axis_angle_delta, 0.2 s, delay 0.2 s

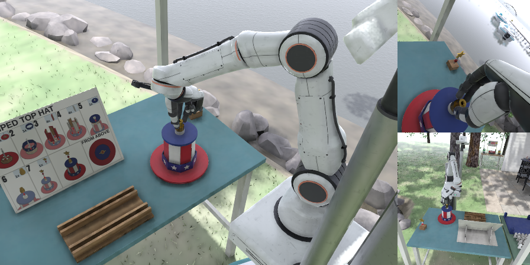R 582 44 1020, -1 0 -100, 46 -89 -1, 18, tips 22 46 177, 33 84 178, 9 87 178, -14 57 94, -30 55 85. Base. Camera -168 661 1857, 53 -51 -68, -66 -75 4

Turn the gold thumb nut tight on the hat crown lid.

position: -0.3 -0.1 0.0; rotation: 0.02 -0.02 1.00 38.3; gripper: 0.0; thumb: 0.1 1.2 -0.3; index: -0.1 -0.3 -0.1; middle: 0.0 -0.4 -0.2; ring: 0.0 0.0 -0.4; little: 0.1 0.0 -0.4
base: 0.0 0.0 0.0
